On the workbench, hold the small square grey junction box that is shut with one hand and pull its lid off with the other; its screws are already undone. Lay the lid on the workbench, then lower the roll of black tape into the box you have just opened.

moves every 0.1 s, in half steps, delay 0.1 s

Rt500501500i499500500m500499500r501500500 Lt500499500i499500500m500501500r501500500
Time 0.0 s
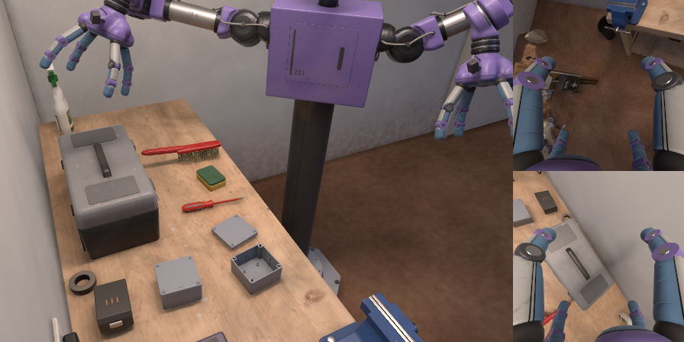C537 R399618502461583460433504574196t500390679i609500679m500609679r391500679 L643626467509585448401505491196t500610679i610500679m500390679r390500679

R502500487495500493500t500512500i488500500m500488500r512500500 L497498493501504504500t500488500i488500500m500512500r512500500
R503500471488500482500 L489498484504510511500i488500500m500512500r512500500
R504500455483498475500t500510499i489500499m500489499r511500499 L483498475508516519500t500490500i489500500m500511500r511500500
R504500446480498471500t500506499i490500499m500490499r510500499 L480498471508520523500t500494500i489500500m500511500r511500500
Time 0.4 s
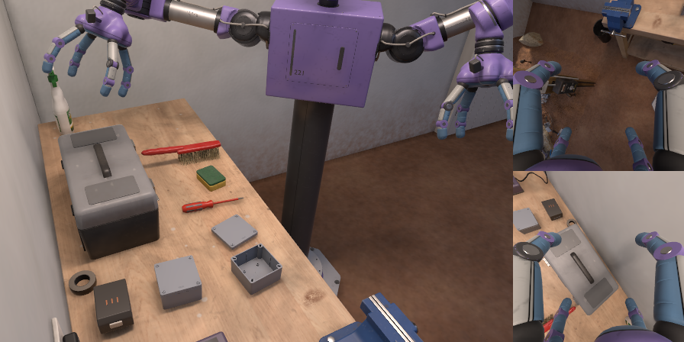C537 R399618497470584454433516573174t500403679i597500679m500597679r403500679 L641625464500587450400498498175t500597679i597500679m500403679r403500679

R507498442478500468500t500505500i489500500m500489500r511500500 L480500469507522525500t500495500i489500500m500511500r511500500
R509496439475500466500t500505500i488500500m500488500r512500500 L478502470507524525500t500495500i489500500m500511500r511500500
R510494437475500466500t500507500i487500500m500487500r513500500 L478504470507524527500t500493500i489500500m500511500r511500500
R510496435475502466500t500508500i488500500m500488500r512500500 L476504472505522528500t500492500i489500500m500511500r511500500
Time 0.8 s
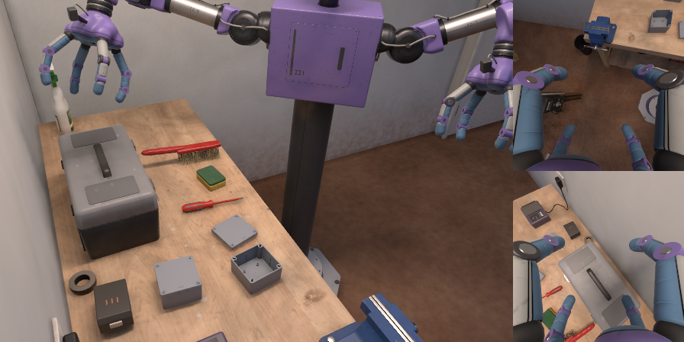C537 R402618484489580441441542569152t500410679i582500679m500582679r418500679 L635626458476587458403480514154t500590679i584500679m500416679r416500679

R516494434476502468500t500509500i490500500m500490500r510500500 L479508475504520530500t500492500i489500500m500511500r511500500
R516496436474502468500t500509500i495500500m500495500r505500500 L476512480504520530500t500491500i496500500m500504500r504500500
R516498436474504468500t500509500i497500500m500497500r503500500 L473514485504518532500t500491500i495500500m500505500r505500500
R519498437474504468500t500504500i499500500m500499500r501500500 L469518488504516532500t500491500
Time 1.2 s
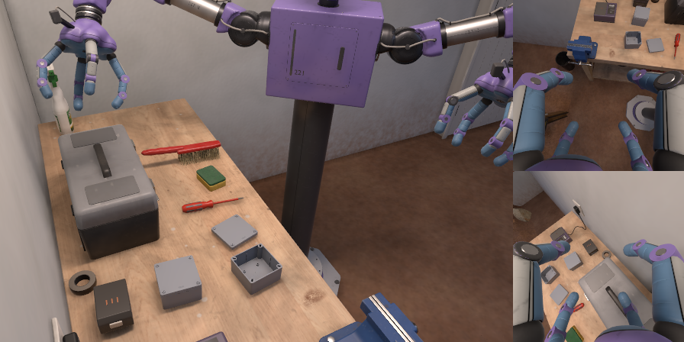C537 R405617472503571430453563562133t500421679i573500679m500573679r427500679 L630628454455582465411462525135t500580679i575500679m500425679r425500679

R521498437474506468500t500505500i486500499m500486499r514500499 L466522492504512534500t500500499i494500500m500506500r506500500
R521500439474506468500t500505500i499500500m500499500r501500500 L461524497506510533500t500489499i478500497m500522497r522500497
R522500443476508468500t500511500i488500499m500488499r513500499 L453524501506508533500t500495499i493500499m500507499r507500499
R523502449476510470500t500502500i506500500m500506500r494500500 L451524501506508533500t500498500i506500500m500494500r494500500
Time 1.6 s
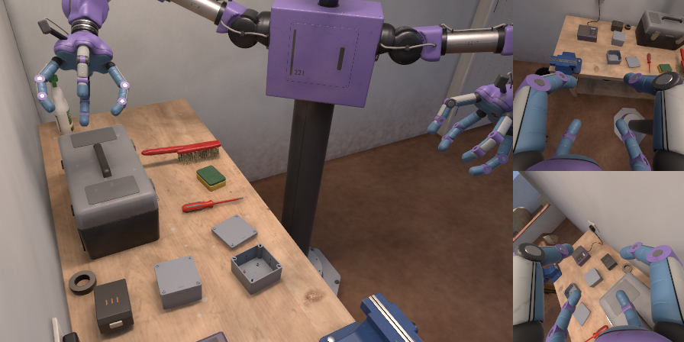C537 R411616458515554417475583550117t500430679i566500678m500566678r434500678 L620632453432568474427439531109t500569678i559500678m500441678r441500678

R522502457476510472500 L454520503504506534500
R522504465479510475500 L458516502504506530500
R519504472482510479500 L458514504505506528500
R522504476483512477500 L456514504505506528500
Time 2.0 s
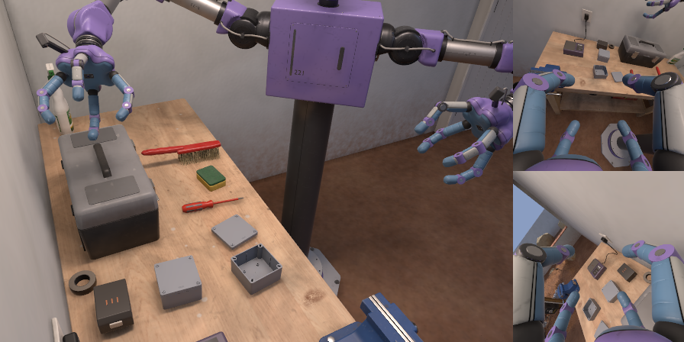C537 R415616450517540410492591540123t500429679i571500678m500571678r429500678 L611635454418554479442425531123t500572679i571500679m500429679r429500679

R524506477483514475500 L453514501504508530500
R523508483483514475500 L453520501504508530500
R521508492485514476500 L458526496502508530500
R522508496485514476500 L462530493499508529500
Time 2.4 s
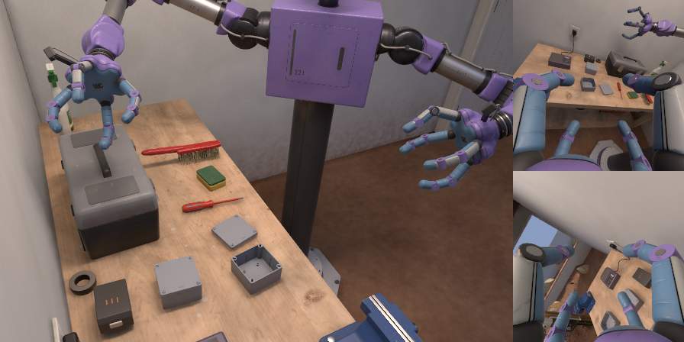C537 R419617446514527405512595529124t500429679i572500678m500572678r428500678 L602638455408536485461413531123t500572679i571500679m500429679r429500679

R518506501488512480500 L468528492499506525500
R513508504491510483500 L474524491500504520500
R509508506493510487500 L476522492499504516500
R509508506495508487500 L478522490499504515500
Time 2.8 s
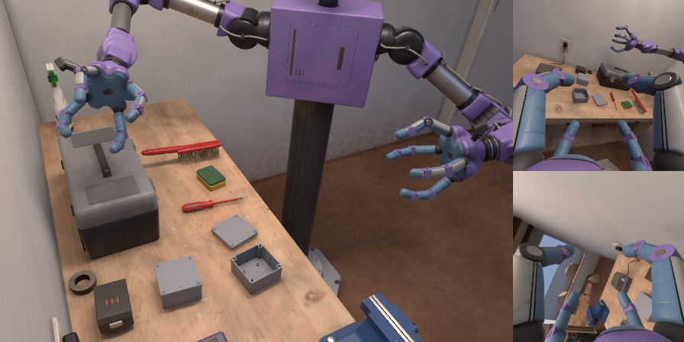C537 R423619446508517402529594519124t500429679i572500678m500572678r428500678 L594644453402517489480408533124t500572679i571500679m500429679r429500679

R507512507495508483500 L473526489497506519500
R506522509494508477500 L462536485497508525500
R504534509495508472500 L450546481497508529500
R501542508494506469500 L441550479496508531500
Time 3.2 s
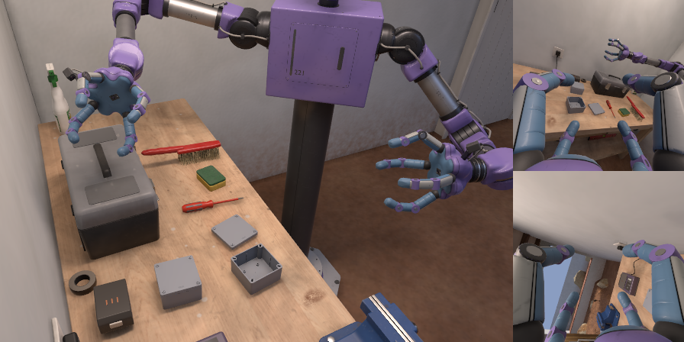C537 R424623447504513401545589513124t500429679i572500678m500572678r428500678 L587651450400500494498407536124t500572679i571500679m500429679r429500679

R497548507494504467500 L437552479496508531500
R499554504494502467500 L430554477496508531500
R501556504494502467500 L422558476496508533500
R505552503494504467500 L412560478496508533500
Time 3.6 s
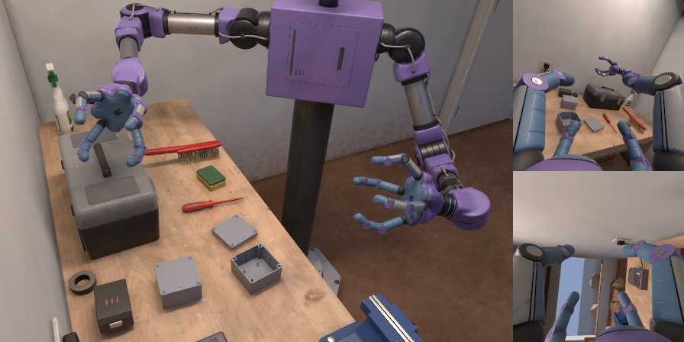C537 R424632449504508400563577509124t500429679i572500678m500572678r428500678 L575660446402479500520410538124t500572679i571500679m500429679r429500679

R506546501493506465500 L407560481497508535500
R504534499495510464500 L406558487496506533500
R500520498498514466500 L409556491498506531500
R497508496502516469500 L418548495499504525500
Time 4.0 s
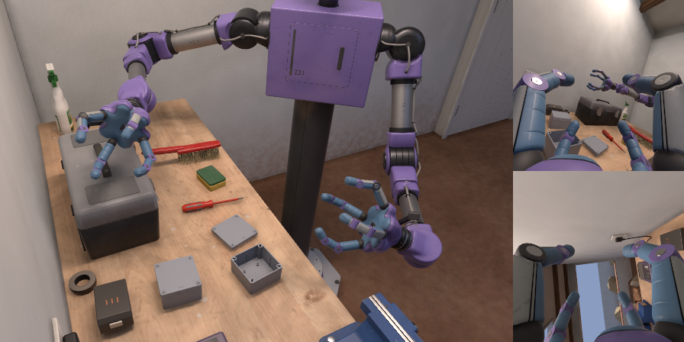C537 R424641449498503400583556500124t500429679i572500678m500572678r428500678 L553673443413452507547421539124t500572679i571500679m500429679r429500679

R493502493506518468500 L429540499500502520500
R488498490508518468500 L452526503500502512500
R486498488510518470500 L478512502
R485498487513518471500 L498502500500500500500
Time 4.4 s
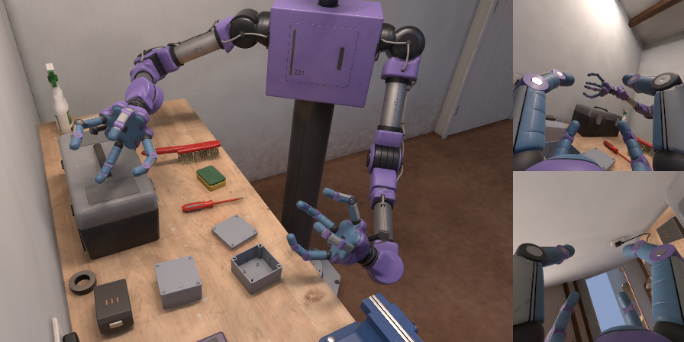C537 R421641447487510401593536491124t500429679i572500678m500572678r428500678 L543678443419442508556427538124t500572679i571500679m500429679r429500679

R484498483515516471500 L502500500
R484498479515514471500
R483498475517514470500
R485498472519514472500
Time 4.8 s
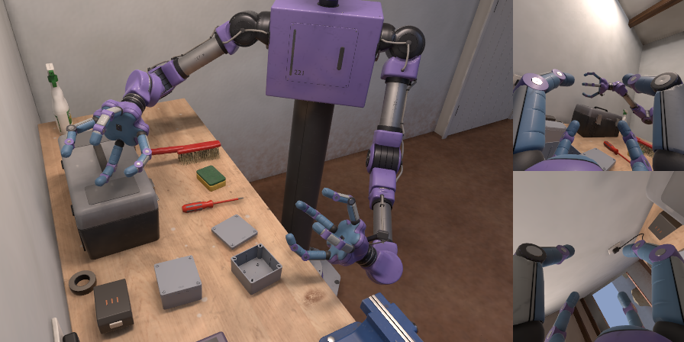C537 R418641443481523405597519485124t500429679i572500678m500572678r428500678 L543678443419442508556426538124t500572679i571500679m500429679r429500679

R488500468521514472500
R492504467521512472500
R497508464521512474500
R505512462521512474500
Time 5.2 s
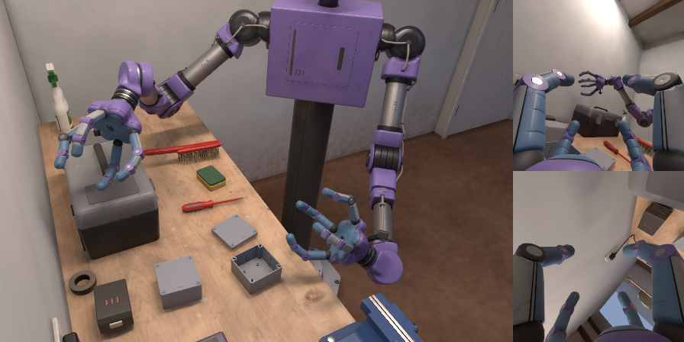C537 R416643436480543412597499477124t500429679i572500678m500572678r428500678 L543678443419442508556426538124t500572679i571500679m500429679r429500679

R517518460523512473500
R527528460524514475500
R539538460524514475500
R554548461524516477500
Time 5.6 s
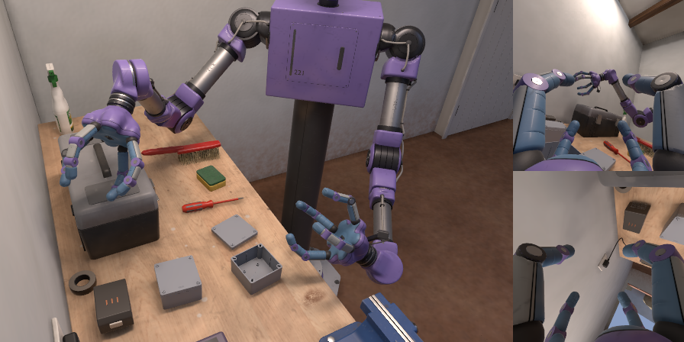C537 R420648429482558421594486469124t500429679i572500678m500572678r428500678 L543678443419442508556426538124t500572679i571500679m500429679r429500679

R565556465524516477500
R572562472523516479500
R576568480521516482500
R577570485519514482500
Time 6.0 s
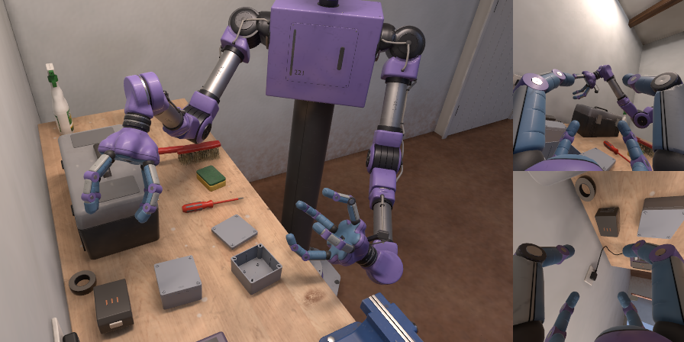C537 R434660422485573433587477456124t500429679i572500678m500572678r428500678 L543678443419442508556426538124t500572679i571500679m500429679r429500679

R578572491517514484500
R577570496518514486500
R577570500516512487500
R571562501514512487500
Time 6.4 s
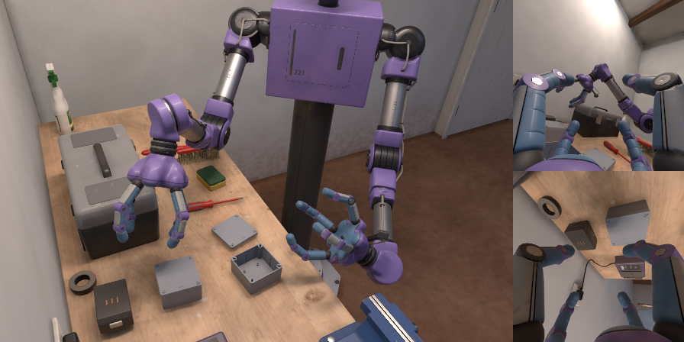C537 R451676421488582444579474444124t500429679i572500678m500572678r428500678 L543678443419442508556426538124t500572679i571500679m500429679r429500679

R562556505512510490500
R543536502509506492500
R518518501
hold
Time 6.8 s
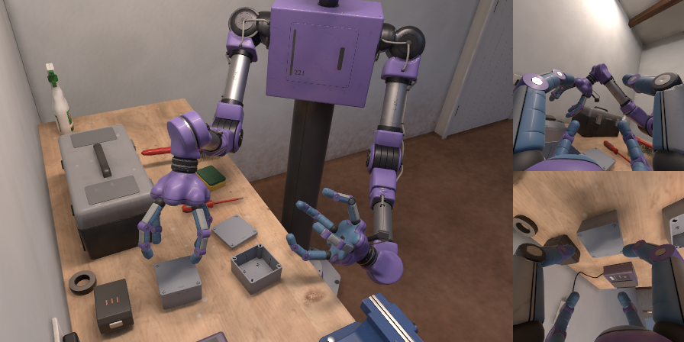C537 R462686422491587451573473438124t500429679i572500678m500572678r428500678 L543678443419442508556426538124t500572679i571500679m500429679r429500679

R500500500
hold
R500500500502502500500
R500508498507508497500
R499518496515514493500
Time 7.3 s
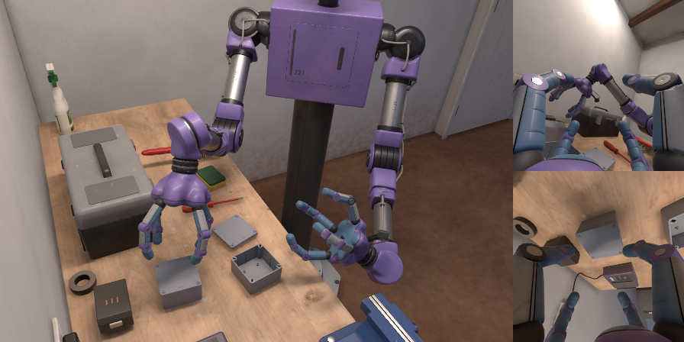C537 R462686422490587452572473436124t500429679i572500678m500572678r428500678 L543678443419443508556426538124t500572679i571500679m500429679r429500679

R499524496521518492500
R499526496525520491500
R499528496526522489500
R497530494526522489500
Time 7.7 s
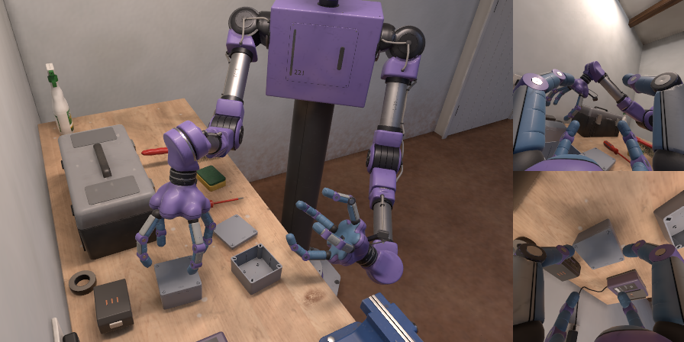C537 R462692421491595470559481422124t500429679i572500678m500572678r428500678 L543678443419443508556426538124t500572679i571500679m500429679r429500679

R497530494526522489500
R499528496524524489500
R499526496524522489500
R497526496522520490500
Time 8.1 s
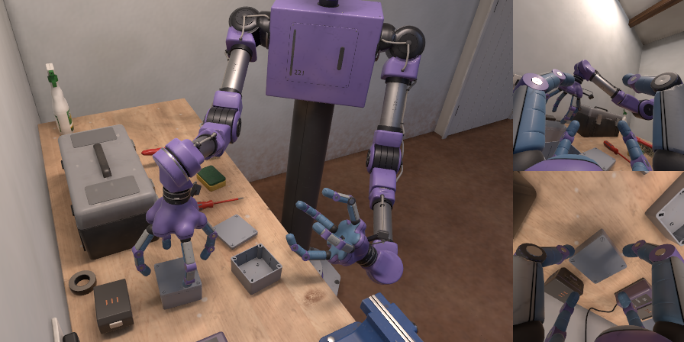C537 R462698421495599487545491411124t500429679i572500678m500572678r428500678 L543678443419443508556426538124t500572679i571500679m500429679r429500679

R497530496517516493500
R500536498511512496500
R500538500506506497500
R498536500
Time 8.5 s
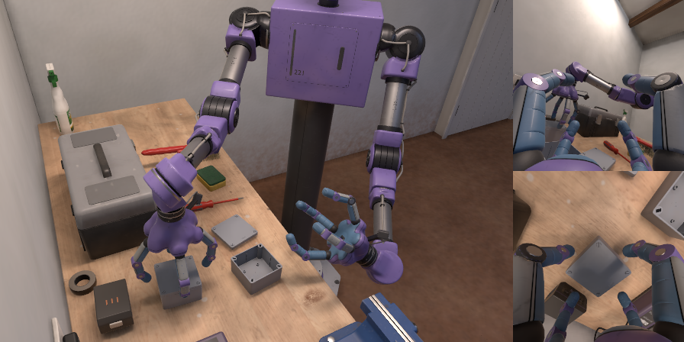C537 R461706421500600500535500406124t500429679i572500678m500572678r428500678 L543678443419443508556426538124t500572679i571500679m500429679r429500679

R498524500
hold
hold
hold
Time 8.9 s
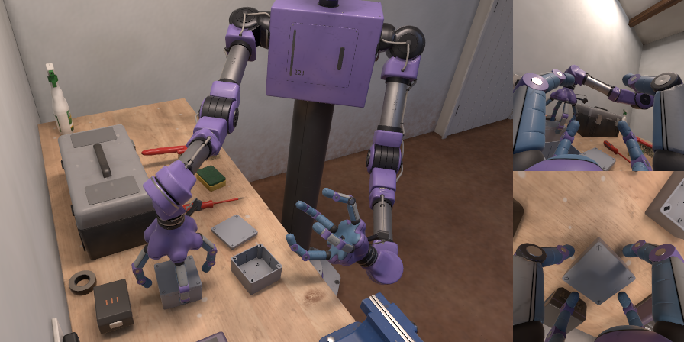C537 R461709421500600500535500406124t500429679i572500678m500572678r428500678 L543678443419443508556426538124t500572679i571500679m500429679r429500679

Rt500501500i499500500m500499500r501500500
Rt500512500i488500500m500488500r512500500
hold
Rt500512500i488500500m500488500r512500500
Rt500510500i488500500m500489500r512500500
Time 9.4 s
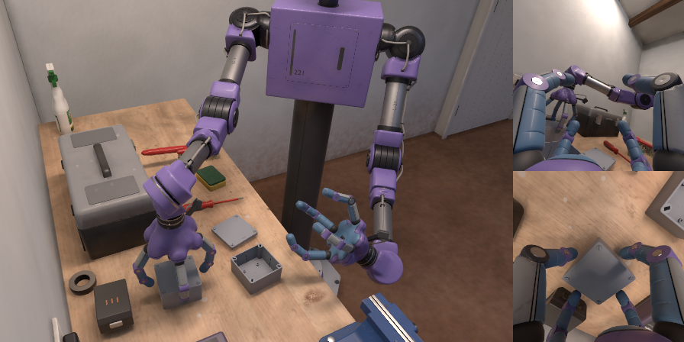C537 R461709421500600500535499406106t500438679i563500678m500563678r437500678 L543678443419443508556426538124t500572679i571500679m500429679r429500679

Rt500503500i496500500m500496500r504500500
Rt500505499i493500499m500492499r507500499
Rt500509497i487500497m500486497r512500497
Ri486500496m500485496r513500496
R500486500r513500497
R500466500i487500497m500486497
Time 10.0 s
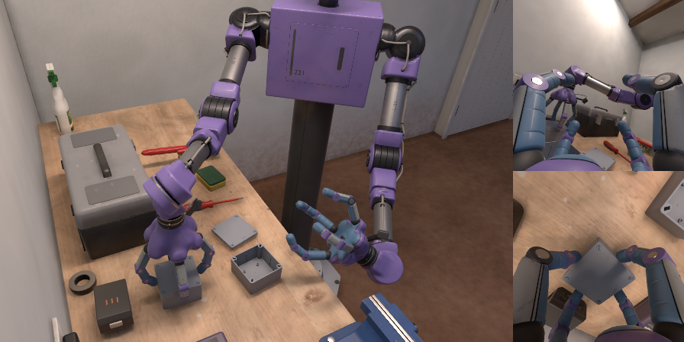C537 R461709421500600499535499406095t500443678i557500678m500558679r443500678 L543678443419443508556426538124t500572679i571500679m500429679r429500679

R506442499500500498500m500487497
R516428499499500492500
R537432501497500482500
R558450505494500471500
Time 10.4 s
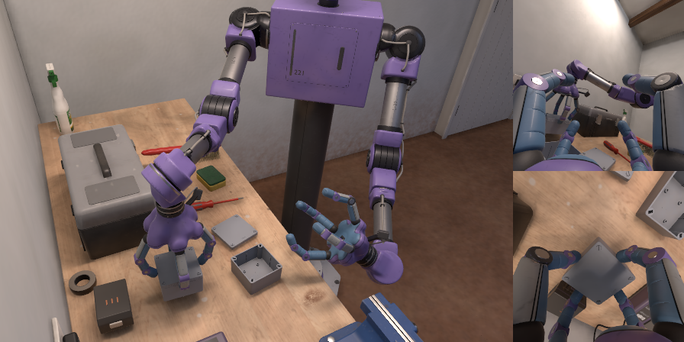C537 R463699421502600499535498406095t500443678i557500678m500558678r443500678 L543678443419443508556426538124t500572679i571500679m500429679r429500679

R575466508495500464500
R580470511495502460500
R580470515494500458500
R579468522494500458500
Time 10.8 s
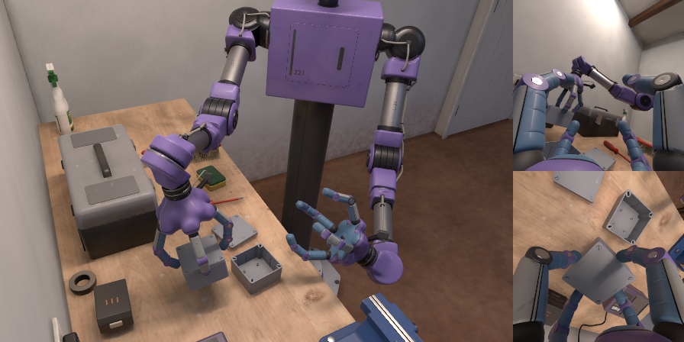C537 R478689422525597493533485407095t500443678i557500678m500558678r443500678 L543678443419443508556426538124t500572679i571500679m500429679r429500679

R582466527496500458500
R583462531498498458500
R582460537498498458500
R582454546498498458500
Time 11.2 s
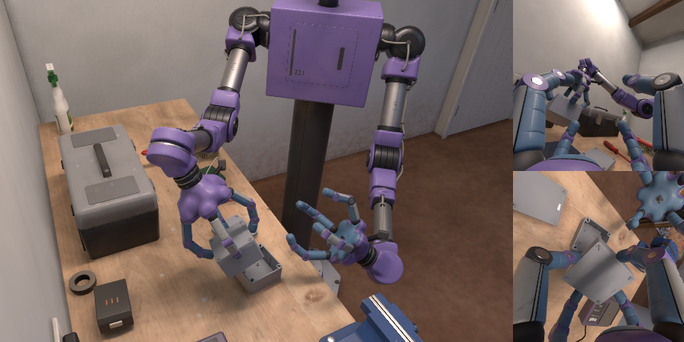C537 R496682427551585489527473408095t500443678i557500678m500558678r443500678 L543678443419443508556426538124t500572679i571500679m500429679r429500679

R579452552500496459500 L502504498
R573450553503494461500 L505512493500498498500
R564454549503494465500 L489502494498498498500
R551458545503494471500 L459482500
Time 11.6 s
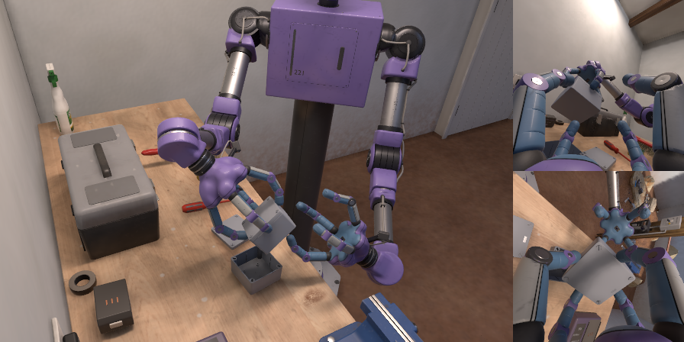C537 R513671437572568489519465408095t500443678i557500678m500558678r443500678 L543680442418443508555426538124t500572679i571500679m500429679r429500679

R533472532503496481500 L444468505
R515488515502498489500 L452468505
L472480503
L488492500
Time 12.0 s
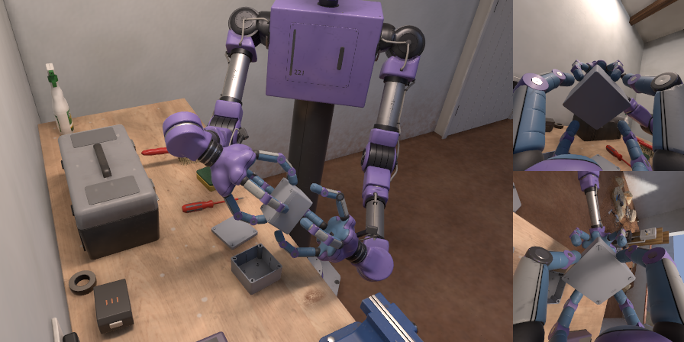C537 R521665444581558491516463408095t500443678i557500678m500558678r443500678 L534675443418443508555426539124t500572679i571500679m500429679r429500679

hold
L502500500500500502500t500499500i499500500m500501500r501500500
Lt500488500i488500500m500512500r512500500
hold
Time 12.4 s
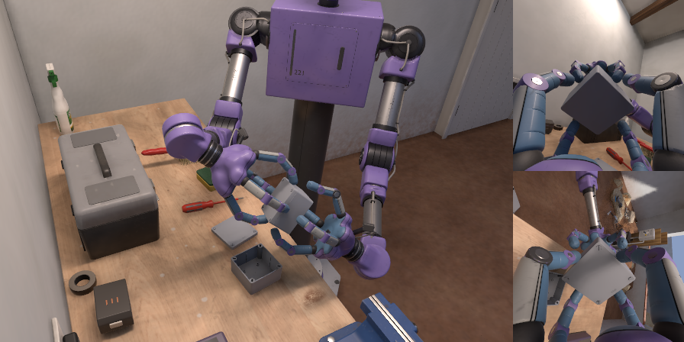C537 R521665444582557492516463408095t500443678i557500678m500558678r443500678 L533674443418443508555427539123t500571679i571500679m500429679r429500679

Lt500488500i488500500m500512500r512500500
Lt500490500i489500500m500511500r511500500
Lt500498500i496500500m500504500r504500500
Lt500496499i491500498m500509498r507500498
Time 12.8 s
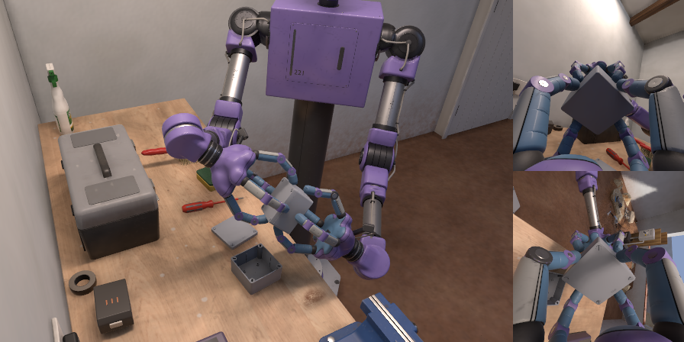C537 R521665444582557492516464408095t500443678i557500678m500558678r443500678 L533674443419442508556427539097t500557679i559500679m500441679r442500679

Lt500492497i486500496m500515496r513500496
hold
Lr512500497
hold
Rm501487497
L500500500
hold
R496498501t500513497i482500496m501481495r518501496 Lt500489497i481499495m501519495r517500496
R488492500t500523493i468500490m501468489r532501490 Lt500479494i467499489m501533489r531499490
R474484501t500529490i460500485m501459484r540501485 Lt500473491i459499485m501541485r539499486
R460476504 Lt500473491i459499485m501541485r539499485
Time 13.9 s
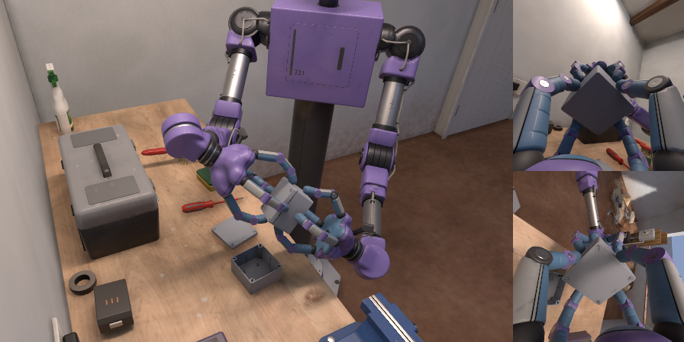C537 R520664444582557492516464408094t500444678i557499678m500557678r444500678 L533674443419443508556427539094t500556678i557500678m500443678r444500678

R447480502499500504500i459500484r539500485
R438506497497502515500m500459484
R431534493495506525500r539499485
R431554491492506534500
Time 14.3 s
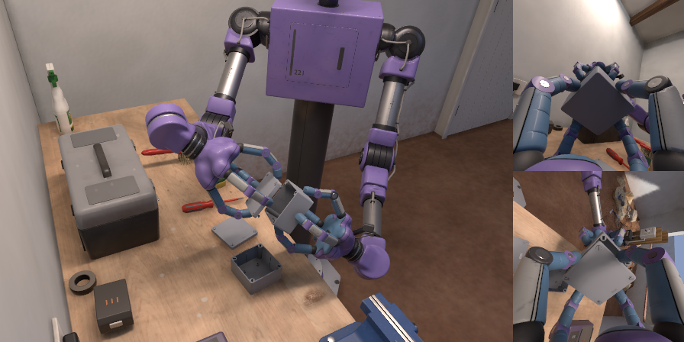C537 R509662444579561490517463409093t500444678i557499678m501557678r444500678 L533674443419443508556427539093t500556678i557500678m500443678r444500678

R433562490493506536500
R438564494495506538500
R440562497497506537500
R443560501497504539500
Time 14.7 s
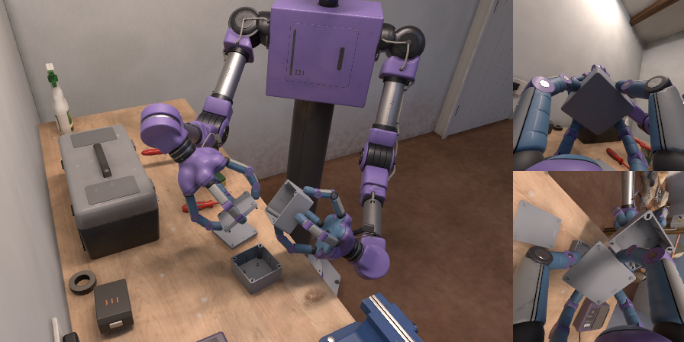C537 R494675442561578484522464409093t500444678i557499678m501557678r444500678 L533674443419443508556427539093t500556678i557500678m500443678r444500678

R445558502497504539500
R447556508499504539500
R447554512501504538500
R446552516503502538500i460501484m499459484
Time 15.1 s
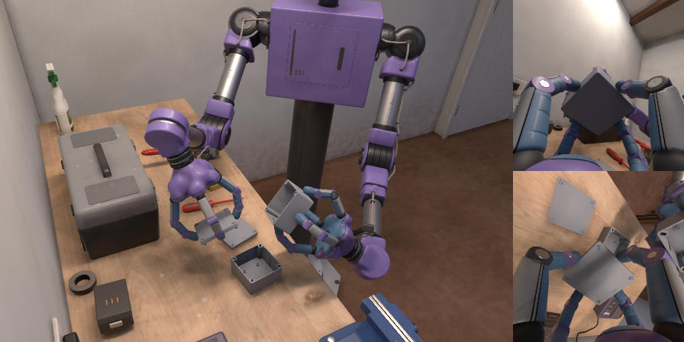C537 R481688443538591482529470409093t500444678i557499678m501557678r444500678 L533674443419442508556427539093t500556678i557500678m500443678r444500678

R443550521503502538500
R437548530505502540500
R436552537507502535500
R445560533513502526500
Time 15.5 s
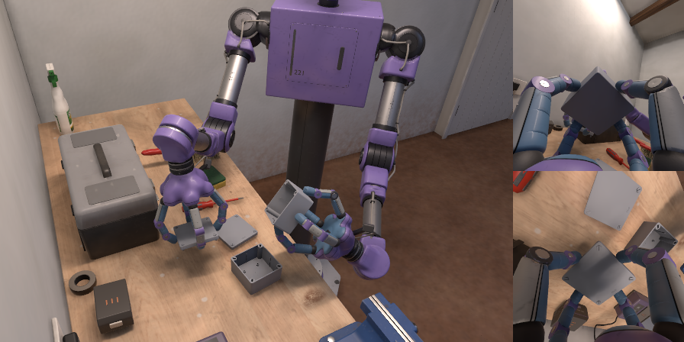C537 R468698448511598484535481408093t500444678i557500678m500557678r444500678 L533674443419442508556427539093t500556678i557500678m500443678r444500678

R458566524519502515500
R480566510520500506500
R494562501516500501500
R502550500510500498500
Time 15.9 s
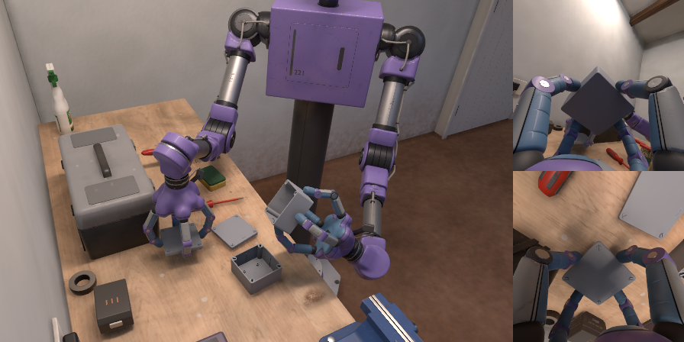C537 R458712453499600495536496407093t500444678i557500678m500557678r444500678 L533674443419442508556427539093t500556678i557500678m500443678r444500678

R500534500504500499500
R500518502
R500506500500500500500
hold
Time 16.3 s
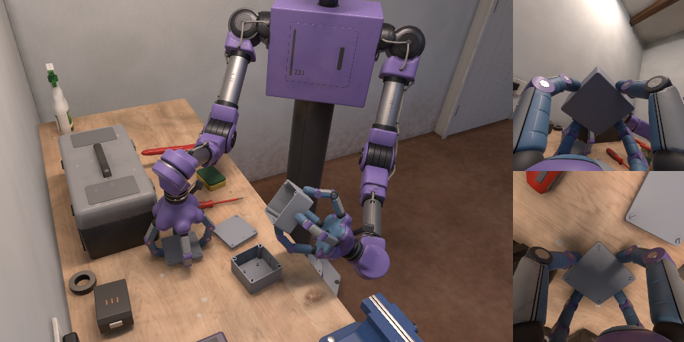C537 R459720453500600500536500407093t500444678i557500678m500557678r444500678 L533674443419442508556427539093t500556678i557500678m500443678r444500678

hold
Rt500527491i462500486m501461486r538500486
Rt500513497i481500495m500480495r519500495
Rt500499500i500500501m500500501r500500501
Rt500498500i502500500m500502500r498500500
Rt500496500i504500500m500504500r496500500
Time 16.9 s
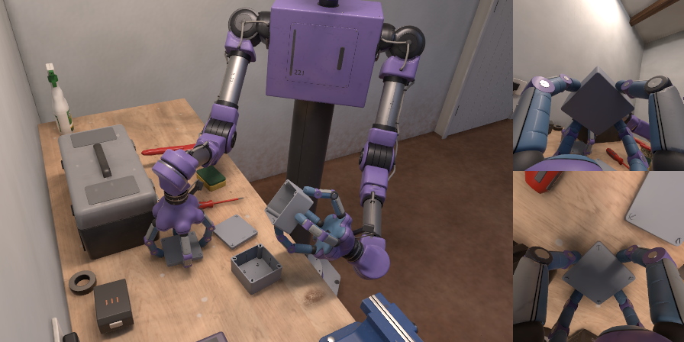C537 R458720453500600500536500407097t500442678i558500679m500558679r442500679 L533674443419442508556427539093t500556678i557500678m500443678r444500678

Rt500494500i506500500m500506500r494500500
Rt500494500i506500500m500506500r494500500
Ri503500500m500503500
Ri501500500
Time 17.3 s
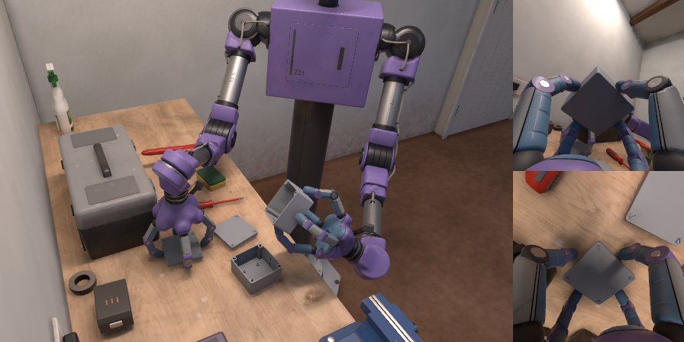C537 R458720453500600500536500407110t500436678i564500678m500565679r436500679 L533674443419442508556427539093t500556678i557500678m500443678r444500678

R500486500498500500500t500498500i502500500m500502500r497500500 Lm502541484
R500462500496500501500r498500500
R500440502488500502500t500493500i507500500m500507500r493500500
R500428502481500506500
